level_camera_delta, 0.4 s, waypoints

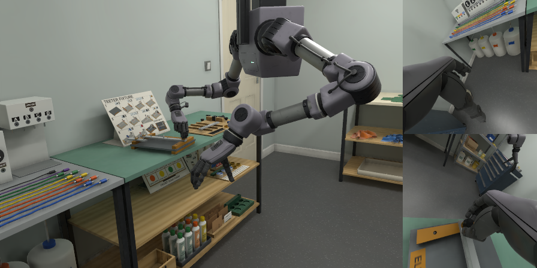R -118 465 1728, 0 100 0, 40 0 -92, 22, tips 15 28 124, 22 66 125, 5 64 125, -11 40 66, -27 37 59. L 20 408 957, 0 100 0, 99 0 16, 96, tips 15 12 123, 26 -105 124, 5 -106 125, -16 -106 122, -40 -102 103. Base. Camera 541, -1 26 97, 100 4 0

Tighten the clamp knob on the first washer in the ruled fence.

R500500500500559500498t501503499i500499500m500497499r500500500l500500500 L500500500 B500500500
